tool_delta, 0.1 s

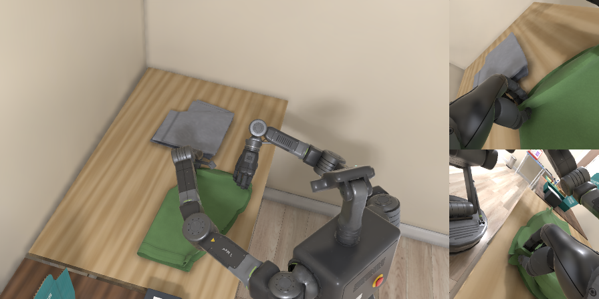R 207 1398 1124, -5 99 -16, -27 -16 -95, 1, tips 14 43 122, 16 60 125, 4 59 124, -13 55 122, -27 56 109. L 5 1408 1189, 1 100 3, -28 3 -96, 9, tips 16 -38 122, 21 -62 125, 4 -63 125, -13 -58 122, -27 -59 109. Base. Camera 1424, 6 73 68, 100 -9 0

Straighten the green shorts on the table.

R500500501500500500499t506534479i504477490m500490495r501499500l500500500 L500503506499500500502t499504502i500502500m500502500r500501500l500501500 B500500500
